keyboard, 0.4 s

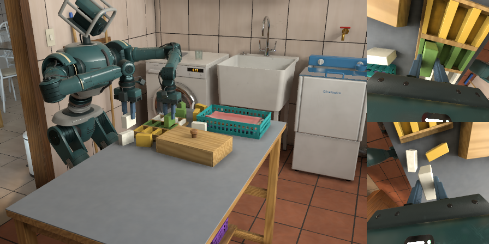R -239 541 1524, 0 100 0, 90 0 -44, 27. L -75 610 1705, 0 100 0, -90 0 43, 27. Base. Camera 693, 0 35 94, 100 1 0

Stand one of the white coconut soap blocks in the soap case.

R> x27 L> a1 f8 w1 x27
